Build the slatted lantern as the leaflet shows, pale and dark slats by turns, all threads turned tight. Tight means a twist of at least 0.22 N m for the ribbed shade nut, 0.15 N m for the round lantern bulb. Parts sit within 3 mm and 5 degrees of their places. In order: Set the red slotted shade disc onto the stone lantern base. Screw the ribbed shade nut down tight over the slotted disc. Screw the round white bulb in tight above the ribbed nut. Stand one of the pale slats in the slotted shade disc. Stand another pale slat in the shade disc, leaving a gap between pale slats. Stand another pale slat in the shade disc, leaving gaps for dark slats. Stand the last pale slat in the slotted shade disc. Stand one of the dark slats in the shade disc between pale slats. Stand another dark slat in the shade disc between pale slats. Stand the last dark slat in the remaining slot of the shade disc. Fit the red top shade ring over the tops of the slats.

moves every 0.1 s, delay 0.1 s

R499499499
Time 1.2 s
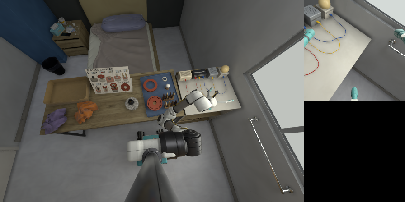C569 R626707334572559537537513408175t500404700i583548700m417548700e522736297

B499499503
B495496512
B491492525
B486487538
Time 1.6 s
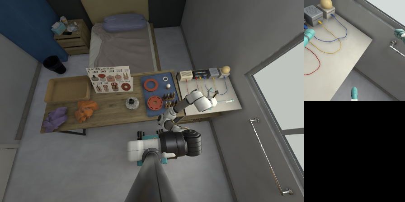C569 R627707334572559537537512408175t500404700i583548700m417548700e523736297

R501499498 B482483549
B479479559
B476476567
B474474574
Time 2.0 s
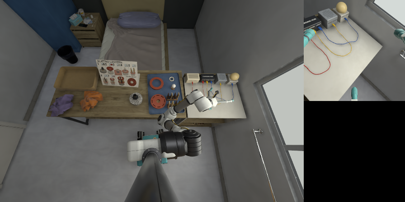C569 R628707334572559537537512408175t500404700i583548700m417548700e524736297

B472472579
B471471582
B471471582
B472472580
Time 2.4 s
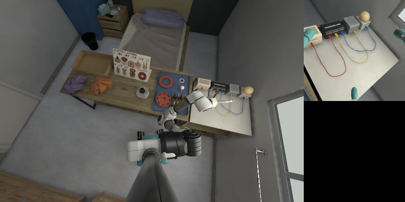C569 R627707334572559537537512408175t500404700i583548700m417548700e524736297

B474474576
B476476570
B478479561
B481482552
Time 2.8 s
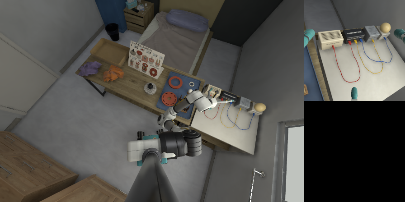C569 R626707334572559537537512408175t500404700i583548700m417548700e522736297

B485486541
B490490529
B494495516
hold
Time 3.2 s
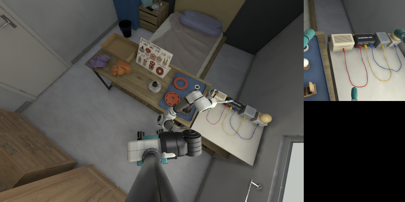C569 R626707334572559537537512408175t500404700i583548700m417548700e521736297

hold
hold
hold
hold
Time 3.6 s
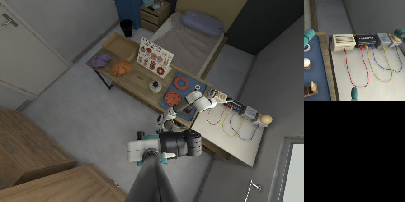C569 R626707334572559537537512408175t500404700i583548700m417548700e522736297

hold
hold
hold
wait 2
R499498499e505502506
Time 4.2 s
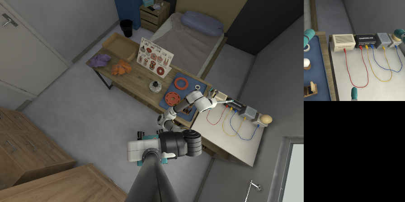C569 R626707334572559537537512408175t500404700i583548700m417548700e522736297

Re507504512
Re505503521
Re500500529
Re499498534
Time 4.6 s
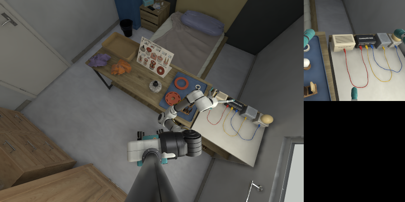C569 R627704334572559537537512408175t500404700i583548700m417548700e523734299

R498497498e503500535
Re511504534
Re517507532
Re520508531
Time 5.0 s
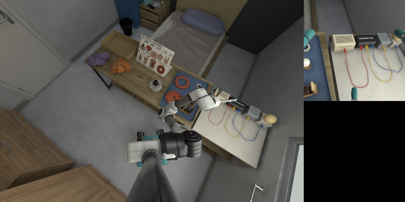C569 R627695332572559537537513408175t500404700i583548700m417548700e525727311

Re521507531
R499499499e521506530
Re521505530
Re520504528
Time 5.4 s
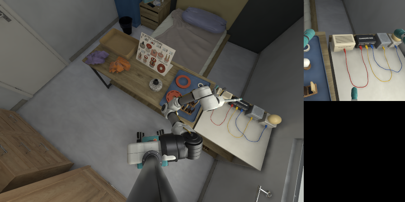C569 R627686329572559537537512408175t500404700i583548700m417548700e532720318

Re518503525
Re516502520
R499499499e513502515
Re509502511
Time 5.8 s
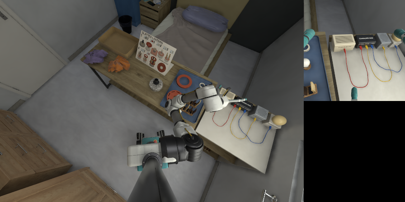C569 R627679325572559537537512408175t500404700i583548700m417548700e538714322

hold
hold
hold
hold
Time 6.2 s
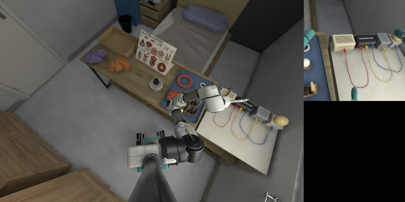C569 R627678324572559537537512408175t500404700i583548700m417548700e539712323

R499499499
R500494502500499498500
R502484508501496494500e508499502
R503468516502492489500e514497504
R503451525503488483500e522494506
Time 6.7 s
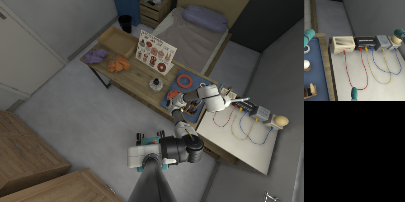C569 R628675326573557539540512409175t500404700i583548700m417548700e539712323

R501434534503484477500e528491507
R496419541503481471500e533489507
R486405547502477465500e540486508
R473395551500475459500e545483507
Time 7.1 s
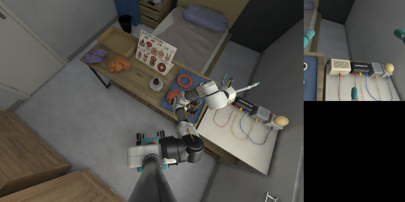C569 R628647341577532556560498420175t500404700i583548700m417548700e551707326

R456390553498473453500e550481505
R438391556495472449500e554479502
R421400558492472446500e557476499
R406416558488472443500e560472496
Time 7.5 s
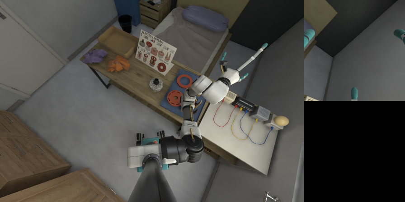C569 R610609361564496577569458441175t500404700i583548700m417548700e568698329

R397436557484474441500e561468493
R396459556479477440500e562463490
R404480553476481440500e563457486
R420500549473486441500e561453483
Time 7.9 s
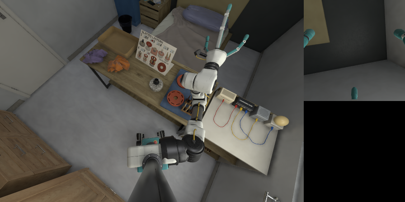C569 R579592378537482591542416466175t500404700i583548700m417548700e582688328

R441516546472490444500e559451478
R465528543470495447500e556450474
R488536539470498451500e553452469
R509543533469501456500e550456466
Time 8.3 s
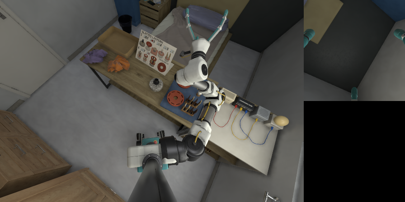C569 R559599396521498598476403503175t500404700i583548700m417548700e604667321

R526547527470502462500e545460463
R538548521471503468500e542467461
R545546515472503474500e536472462
R547543508475504480500e530477465
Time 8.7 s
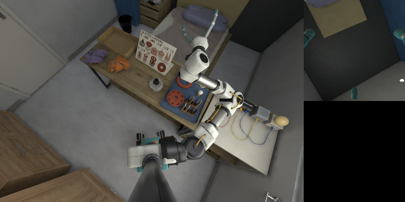C569 R570617405528520594441426533175t500404700i583548700m417548700e617655310

R545538504478504485500e524484470
R539533500482503489500e520489473
R531525498486502492500e515494479
R521516497490502495500e511496484
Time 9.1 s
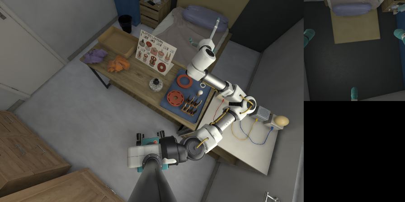C569 R583629405535534587433444549175t500404700i583548700m417548700e623651303

R511508497e506497491
hold
R500500499
hold
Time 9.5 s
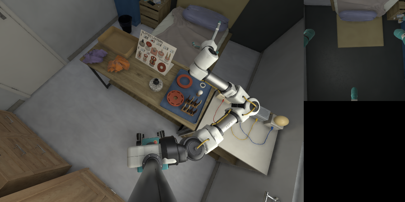C569 R588633405538539584432449554175t500404700i583548700m417548700e625649300

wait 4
R498497498
R497497497
hold
hold
R498498498
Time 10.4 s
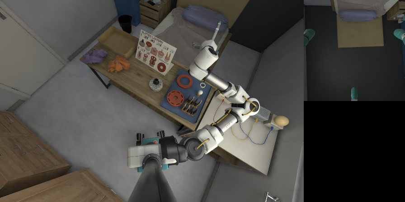C569 R587632405538539584432449554175t500404700i583548700m417548700e625649300

hold
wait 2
R497502498498498498500
R495510498493496496500
R491522497487492492500
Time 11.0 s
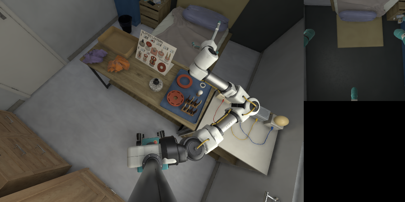C569 R587634405537540584431452554175t500404700i583548700m417548700e625649300

R486535494480487488500
R481548490474481484500e504499494
R478559484468475481500e505497492
R475567478464470480500e505497492
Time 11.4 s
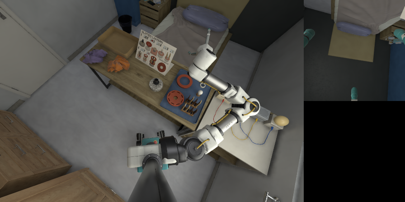C569 R581649402530556577415478549175t500404700i583548700m417548700e626649299

R472572470461465480500e505498492
R470575461460461481500e505498492
R471574452459457482500e505498492
R471570445460455485500e506499491
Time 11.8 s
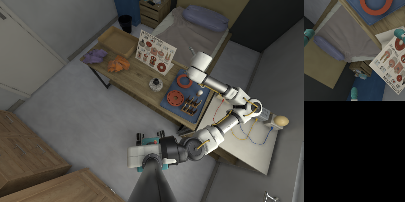C569 R572672392519578560402511517175t500404700i583548700m417548700e626649297

R473563441462454489500e506500491
R475554440465456493500e505499492
R478545441469459497500e504500493
R481536445474464499500e504499493
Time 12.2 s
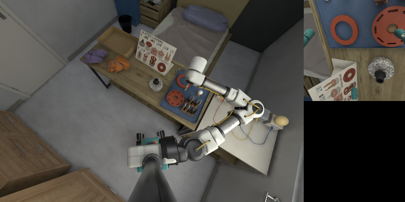C569 R562697368506596526413518454175t500404700i583548700m417548700e628648295

R484527453479470501500
R488518463484478502500
R492510476489486502500
R496504487494493501500
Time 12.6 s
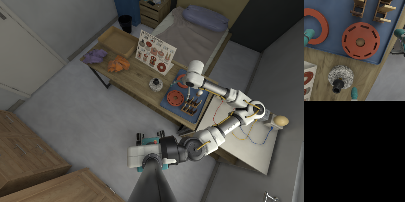C569 R558705354501600508429506429175t500404700i583548700m417548700e628648294

R498501494
R498499498499499500500
hold
hold
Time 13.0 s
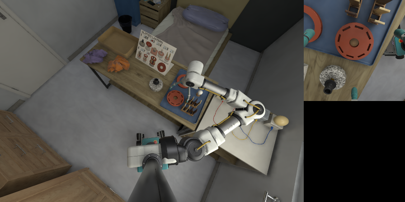C569 R557706352500600504433503426175t500404700i583548700m417548700e629648294

R499499499
hold
hold
R500499499
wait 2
R496506500500501500500
R493515501499503500500
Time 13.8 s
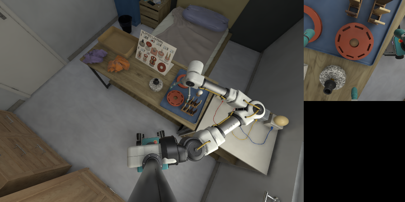C569 R558706352500600504433503426175t500404700i583548700m417548700e628648294

R488529503498505500500
R486540505498506500500
R486549504498505500500e494514510
R488552503499504500500
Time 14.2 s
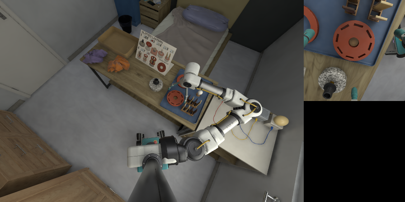C569 R554716354500600501429501430175t500404700i583548700m417548700e626652298

R492551501499503500500
R495547500
R498537499
R499525499
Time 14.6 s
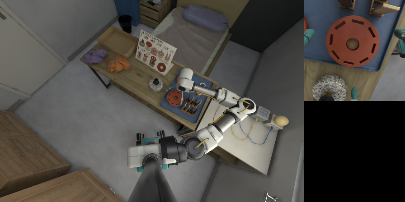C569 R552731354500600500426500432175t500404700i583548700m417548700e625656300

R499513498
hold
hold
R499499499
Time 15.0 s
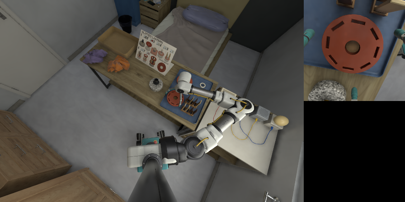C569 R552738354500600500426500432175t500404700i583548700m417548700e625659300

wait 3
R500506500t500501500i499499500m501499500
R500515502t500507502i491495503m509495503
R500526502t500502500i498499500m502499500
R500532501t500505501i494496502m506496502
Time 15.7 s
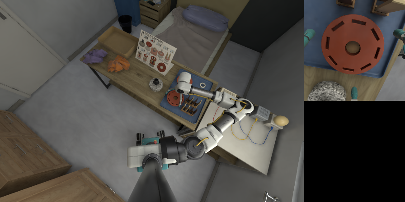C569 R552740355500600500426500432174t500406700i580546700m420546700e625660300

R500529500t500513503i483490504m517490504
R500523499t500501500i498499500m502499500e500507499
R500513499t500495498i507504497m493504497e501501499
Rt500508501i490494502m509495501
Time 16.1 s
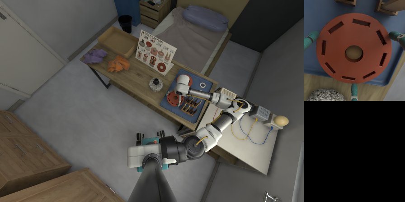C569 R552749355500600500426500432160t500412701i575543702m426542702e624663301

Rt500525504i470483505m530483505
Rt500536505i454474504m545474504
Rt500534504i455473503
Rt500532504m543474503
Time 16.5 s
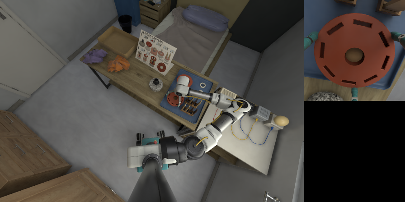C569 R553751355500600500426500432158t500414701i574544701m427543701e624662300

hold
hold
hold
hold
R498498500
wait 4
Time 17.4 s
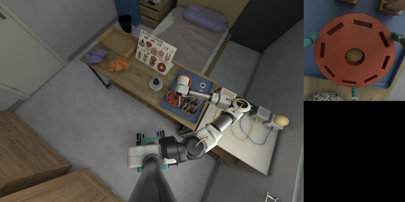C569 R552751355500600500426500432158t500415701i574544701m427543701e624662300

R499492499
R498485500501500500500
R492472505506498500500
R485465510512497499500
R478465516518495499500
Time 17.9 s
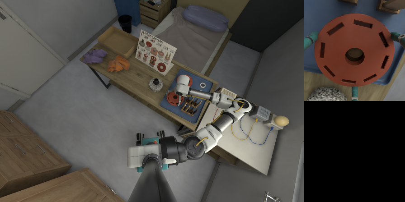C569 R550744357500600505427504431158t500415701i574544701m427543701e624661300

R473470520520494499500
R469477523521492500500
R466480526521491500500
R461481531516490501500
